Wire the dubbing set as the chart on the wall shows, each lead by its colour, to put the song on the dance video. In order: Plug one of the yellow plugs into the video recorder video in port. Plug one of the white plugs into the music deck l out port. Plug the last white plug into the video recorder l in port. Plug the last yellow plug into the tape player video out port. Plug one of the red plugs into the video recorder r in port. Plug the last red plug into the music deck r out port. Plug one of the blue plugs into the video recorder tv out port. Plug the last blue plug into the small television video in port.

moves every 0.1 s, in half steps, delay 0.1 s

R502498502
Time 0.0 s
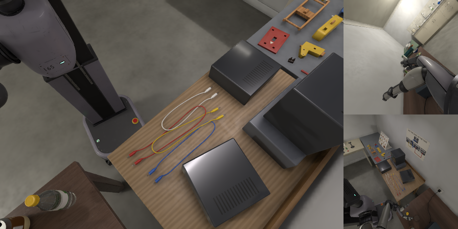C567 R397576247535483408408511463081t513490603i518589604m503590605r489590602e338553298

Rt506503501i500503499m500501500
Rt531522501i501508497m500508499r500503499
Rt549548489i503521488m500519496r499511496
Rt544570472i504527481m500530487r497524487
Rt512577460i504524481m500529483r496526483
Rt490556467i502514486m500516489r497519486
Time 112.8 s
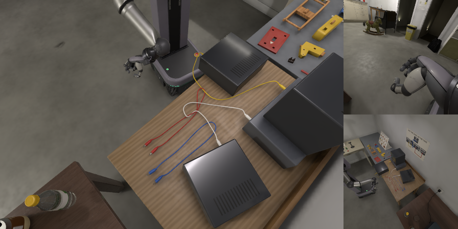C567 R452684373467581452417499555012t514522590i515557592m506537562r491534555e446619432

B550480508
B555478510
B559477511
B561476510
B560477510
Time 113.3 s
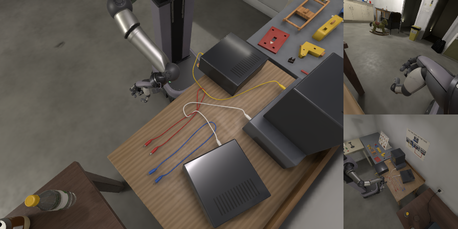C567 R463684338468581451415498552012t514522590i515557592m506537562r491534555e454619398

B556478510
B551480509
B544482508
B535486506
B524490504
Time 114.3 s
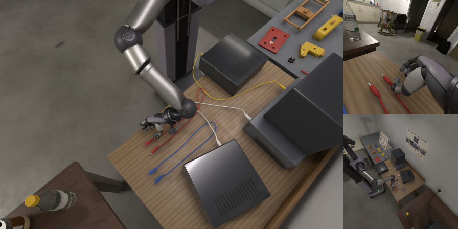C567 R475684307470581450413498549012t514522590i515557592m506537562r491534555e464619365

hold
hold
hold
R495514491500496500500t500499500
R489530478500494500500i500501500
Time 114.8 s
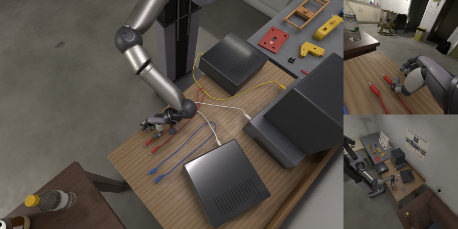C567 R475685306470581450413498549013t514522590i515557592m506537562r491534555e464619365

R484544473498492502500
R486548475498492502500t500499500
R489544482
R496536489
R497526495
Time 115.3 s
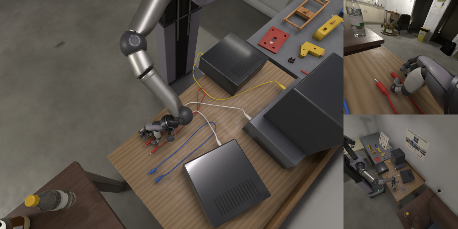C567 R472694301472581448411498545014t514521590i515558592m506537562r491534555e468623364

R500518498
R500510500
hold
hold
hold
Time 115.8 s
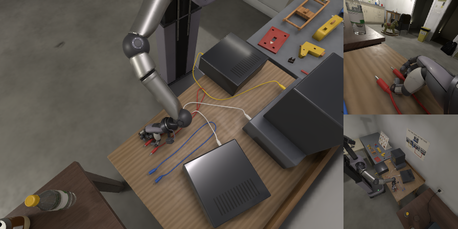C567 R472696301472581448411498545014t514521590i515558592m506537562r491534555e469624364

hold
Rt500504500i500496500
Rt500505500i500495500
Ri500495500
Ri501495500
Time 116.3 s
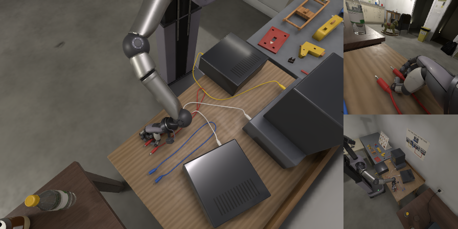C567 R472697301472581448411498545008t515525590i515554592m506537562r491534555e469624364

Ri501495500
Rt500501500i501495500
Rt500502500i500495500
Rt500499500i500499499
Rt500502499i500497498m500500499r500500499
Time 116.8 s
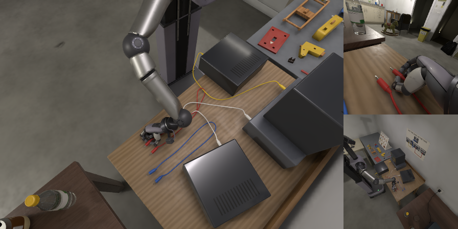C567 R472696301472581448411498545005t515526591i515549592m506537562r491534555e469624364

Rt500505497i501495496m500500497r500500497
Rt501506497
Rt501507497i501494497m500500497
Rt501506498i501494498m500500497r500500498
Rt501504499i501495498r500500498
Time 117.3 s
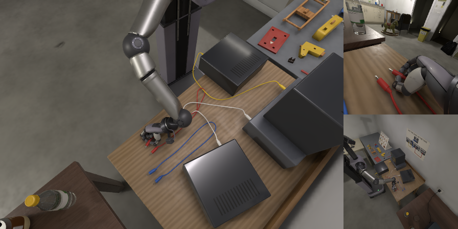C567 R472697301472581448411498545002t514528589i515547591m506537558r491534552e469624364

Rt500502500i500497499m500500497r500500498
Rr500500498
Rm500500498r500501498
R504486503t501502499
R508464503
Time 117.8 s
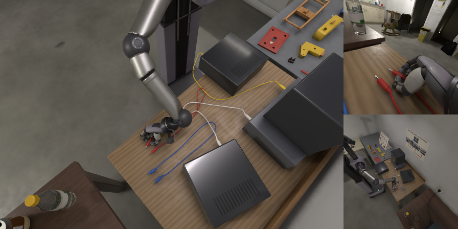C567 R472696301472581448411498545003t514527590i515547592m506537555r491535549e469624364

R519448509498498500500
R532444513496492497500
R557450522493484495500
R586458532489474492500
R611464541485468491500
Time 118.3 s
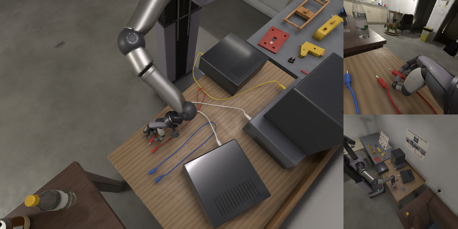C567 R481687303478580444408502538003t515527590i515547592m506537555r491535549e465619364

R624466545481464491500t500504499m500500501e504504499
R632468546482462489500i501496498
R634470546482462489500t501505499m500500499
R636472549482462489500i501495498
R636472547482462489500r500501499
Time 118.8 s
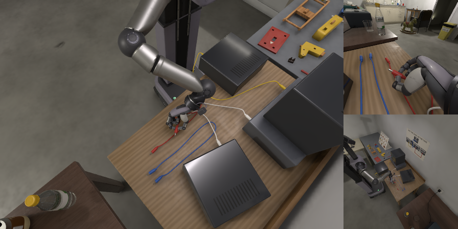C567 R507681311500572431402512513002t514527590i516547592m506537554r491535549e468620363

R636474549484462489500
R636476551488460488500t501503499i501496498e549516484
R635482553494460489500m500500501r500499501e555520485
R633486556504458490500e555518487
R632492558511456492500i500496498
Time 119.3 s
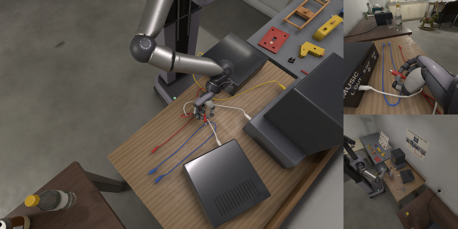C567 R535676321524567430403519485002t515527590i516547592m506537555r491535549e478623360

R632494560517456493500
R632496562519456493500
R632496562519456493500
R632498562519456493500e570510493
R630498562519456493500e569512497
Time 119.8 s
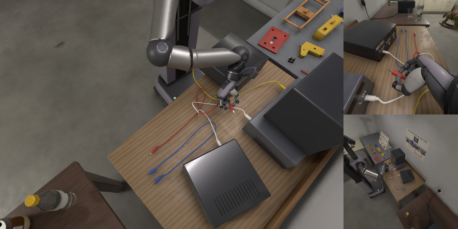C567 R562676333546573449413527459002t515527590i515547592m506537555r491535549e492625357

R622496559519458493500e567512501
R609496552517462493500
R588498543513470494500
R567498533511476496500
R547498524507484497500
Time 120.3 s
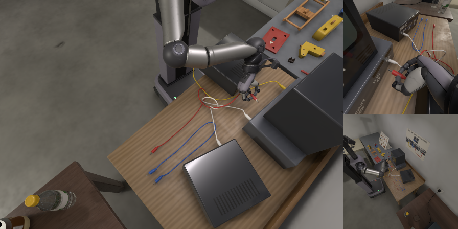C567 R583676344559575470426536443002t515527590i515547592m506537555r491535549e503627357

hold
hold
hold
hold
R505512497502496500500
R508528491502492502500
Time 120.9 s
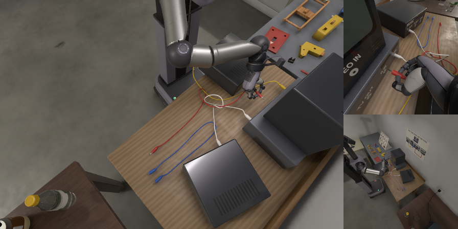C567 R587676345561575474429538441002t515527590i515547592m506537555r491535549e505627358

R510546486503490505500
R511556484505488505500
R511554484505488505500
R510544487
R508532491
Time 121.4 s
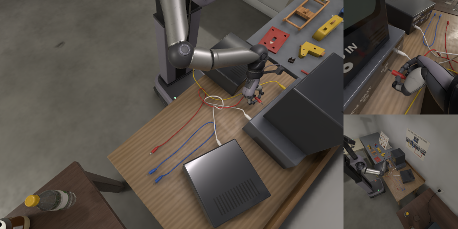C567 R589685342560577481432537437002t515527590i515547592m506537555r491535549e507629359

R505522495
R502514498
hold
hold
hold
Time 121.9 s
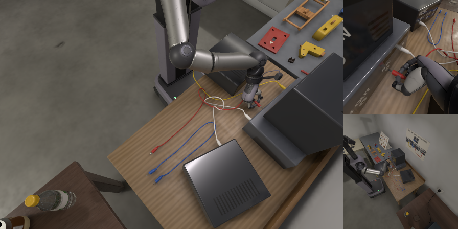C567 R590689341560578482433538436002t515527590i515547592m506537555r491535549e507630359

hold
R502498500500498500500
R504498501500498502500
R504496499
R506498499
R507498497
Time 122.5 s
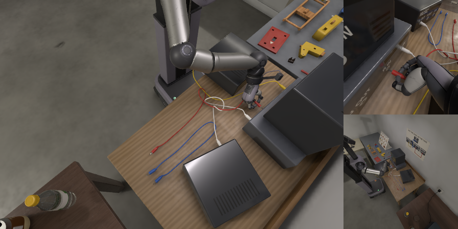C567 R590689341560578482433537436002t515527590i515547592m506537555r491535549e508630359

R507498497
R504500499498506500500
R504504501498518500500e517514509
R506506501500522500500t501504498i501495497
R504504501500518500500t501505498i501494497m500500499r500501499
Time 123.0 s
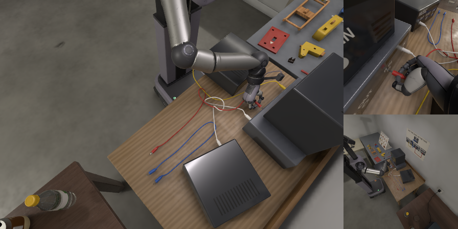C567 R591690340559578478429537440002t515527590i515547592m506537555r491535549e510631360

R504500501t501506498
R500498500500498500500i501493496m500501498r500501498
R502500500500498500500t501507498
hold
hold
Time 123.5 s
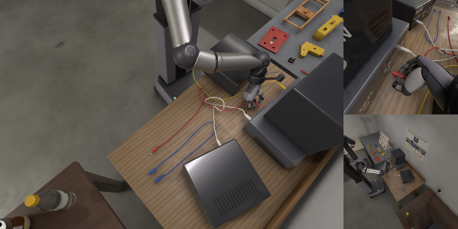C567 R591690340558578477427537442002t514528590i515547592m506538553r491536547e511631360

R502498500
hold
R500498500500498500500
R498494502500490500500
R493492503500482500500
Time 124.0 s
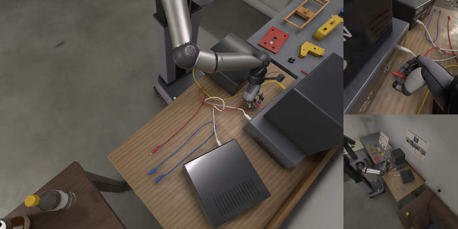C567 R591690340558578477428537441002t514528590i515547592m506538553r491536547e510631360

R493492505t501506498i501494497
R495494503500490500500t502503499i501496498
Ri501497498m500499501r500500501
Rt501503499
Rm500499502r500499502
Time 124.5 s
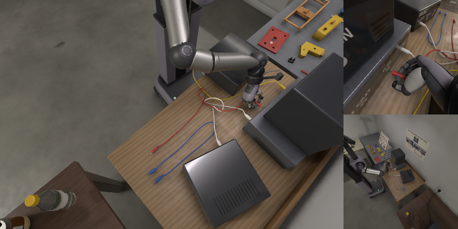C567 R590689341560578482432537436002t515527590i516547592m506537554r491536548e508630359

Ri500496498
R499500504498506500500
R501500506498516502500
R501500506500520502500
Rr500500499
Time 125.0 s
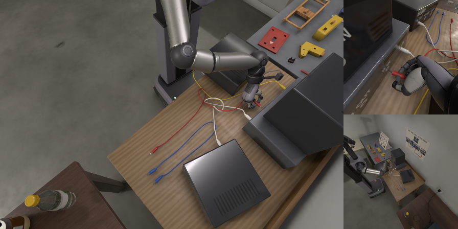C567 R590689341558578478429536440002t515527590i515547592m506537555r491535549e509631360

R500500502500508500500t501504499m500501499
Ri501495498r500501499
Rt501505498
R502498502
Ri501495497m500500499r500500499
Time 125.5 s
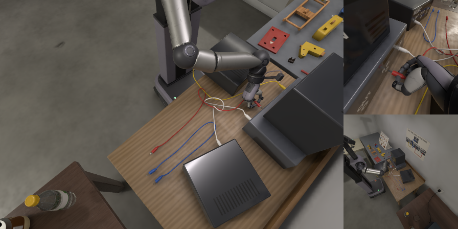C567 R590689341558578476427537443003t515527590i516547592m506538554r491536548e510631360

R502496500500496500500t501506498i501494497
R502496498500494500500
R505496497
R505496497
R505498497
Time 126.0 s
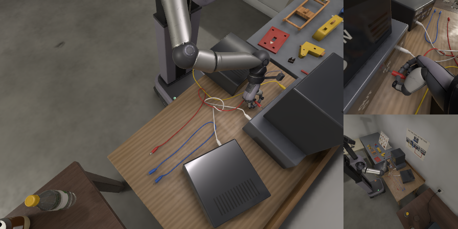C567 R590689340558578477428537441002t515528591i515547592m506538553r491536547e510630360

R505498497
R504502499500506500500t501506497
R506504501500512500500t501507497i501493496
R502498500500498500500t501508497i501492496
hold
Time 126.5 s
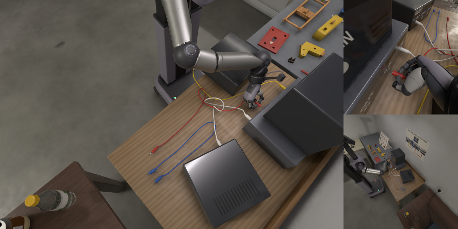C567 R591689340558578476426537443002t514528590i515547592m506538553r491536547e511631360

hold
Ri502492495
hold
hold
R501500504
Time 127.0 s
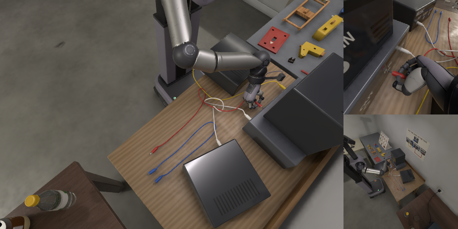C567 R590689340558578478428537441002t514528591i516547592m506538553r491536547e510630360

R499500508
hold
Rt502505498i500494497
R497500504t502503499i500496498
Rm500500501r500500501
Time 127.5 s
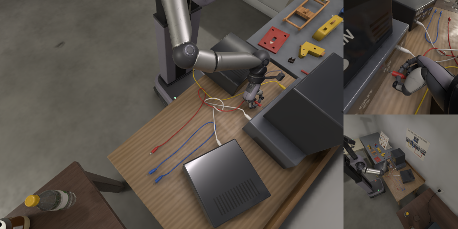C567 R590689341558578478428537441002t514528591i516547592m506538553r491536547e510630360

Rr500500502
Rt501504498m500499502
R500500502498504500500
R497504504498514500500
R497506504500518500500
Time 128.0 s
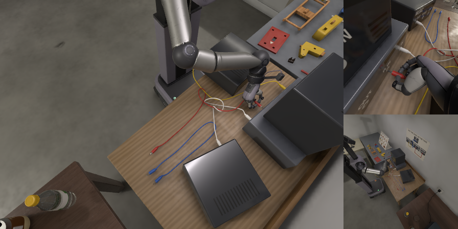C567 R590689341558578476427537442002t515528591i516547592m506537555r491536549e510630360

R499506504500514500500i500495497m500500499
Rt501505498r500500499
Rm500501499
hold
Rr500500499
Rm500500499
R502496498500494500500
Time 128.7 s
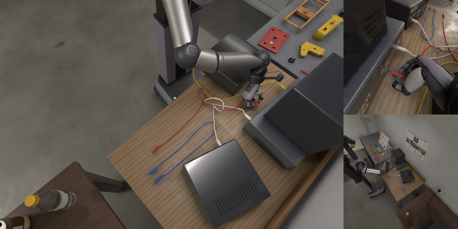C567 R590690341556578473424537447002t515527591i515547592m506538554r491536547e512631360

R503494496500488500500t501506497
R503494494500488500500i501494497
R503496494
hold
R505500497
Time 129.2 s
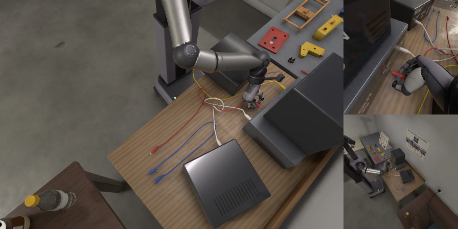C567 R590690340558578476427537443002t515528590i515547592m506538553r491536547e511630360

R504502499500506500500
R504502501500512500500
R504502503500512500500
hold
R502500502
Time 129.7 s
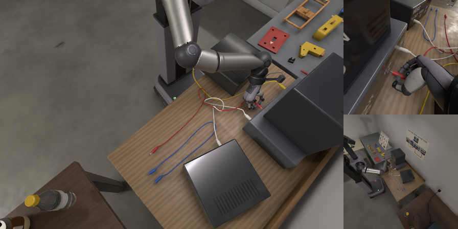C567 R591690340557578473424537447002t515528590i515547592m506538553r491536547e512631360

hold
hold
R503498496500502500500t502508497i502492496
R505496493i502492495
R508496489t501507497i501493496
R510496487500502500500t501508496i500492495
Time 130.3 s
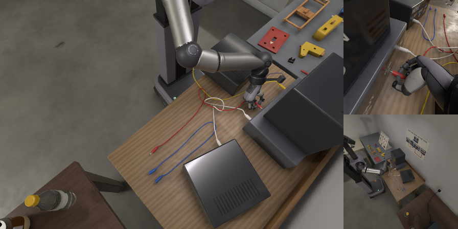C567 R591690339556578473423537448002t515528590i517547592m506538553r491536547e513631360

R510498487t502509496i501491495
R508498489t503510495i502490494
R507498493t503511495
Ri499489493
Ri499489493
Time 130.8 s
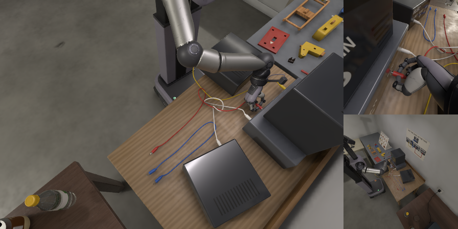C567 R592690338556578472423537448002t514528590i519547592m506538553r491536547e514630361

Rt504511495
hold
hold
hold
Rt504516492i503486490
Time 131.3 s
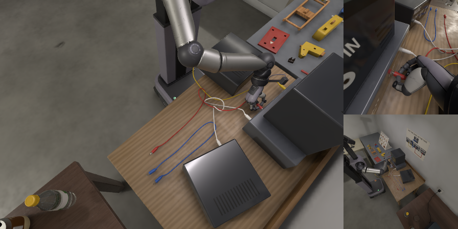C567 R592690338556578472423537448002t514528590i515547592m506538553r491536547e514630361

R505498495t504517491i503485489
R512498488t504518491i504484489
R520498479
R520498479
Rt505517491i504483488
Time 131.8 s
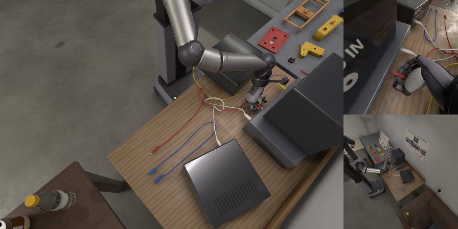C567 R593690336556578472423537448001t513528590i515547593m506538553r491536547e516630361

R512500488
hold
hold
R502500498
R497498508
R494498509
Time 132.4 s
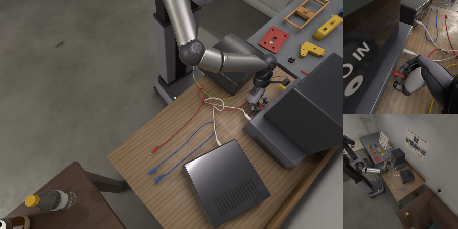C567 R593690336556578472423537448001t513528590i515547593m506538553r491536547e516630361

hold
hold
hold
R499498506
hold
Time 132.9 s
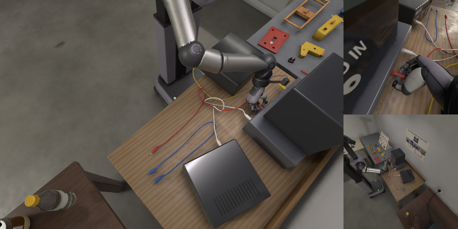C567 R593690336556578472423537448001t515528591i515547593m506538553r491536547e515630361

Rt502509496i502491495
R499498504t499500500i500499500
R502498502t500498500i500501500
Rt500497500i499503500
R495488503t500496500i499504499e492502499
R480468509t499492500i498510499m500499502r500499502e475494492
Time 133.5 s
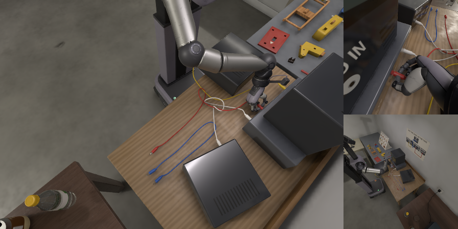C567 R593689337556578472423537448006t515525591i515550593m506538553r491536547e515630361

R455454505496508501500t499496500i498509499m500500505r500499504e460490487
R426450492487522504500i499506499m500499506r500498505
R403458474483534507500i500501500m499499506r500499505
R389466459479542507500i500499500m499500505r500499504
R381474450478546509500r500500503
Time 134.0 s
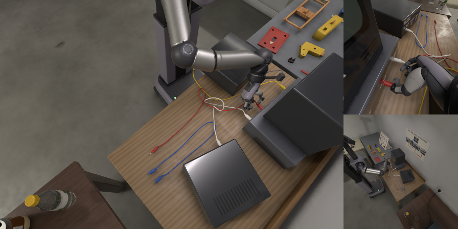C567 R581682335550577461416532456013t514521591i514558592m505536560r491534553e505627358

R377478445478546509500
R378480443478548509500e439494498
R378480443476548508500
R377482445476548508500
R375482445476546508500
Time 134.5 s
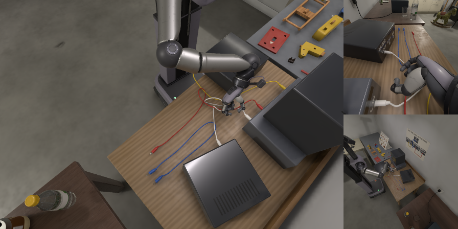C567 R556677323530572437405523481013t514521591i514557592m505537562r491534555e493625357

R375488445482546509500
R373496447494546509500
R370504450504546511500e450494508
R368512452513544510500
R367518456518544511500
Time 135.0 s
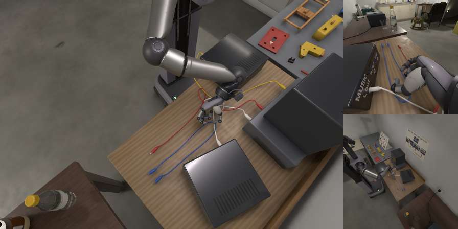C567 R529676311503568427402516511013t514521591i514557592m505537562r491534555e483623358

R365522456521544509500
R365522456521544509500
R365522456521544509500
R375520459519542509500
R388518463517536507500
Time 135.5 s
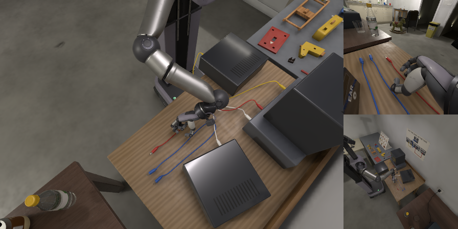C567 R501681302478577440409505541013t514521591i514557592m505537562r491534555e477622360

R410514471513530506500e506508499
R431510478510522504500e509512497
R454506486508516503500
hold
R490500498
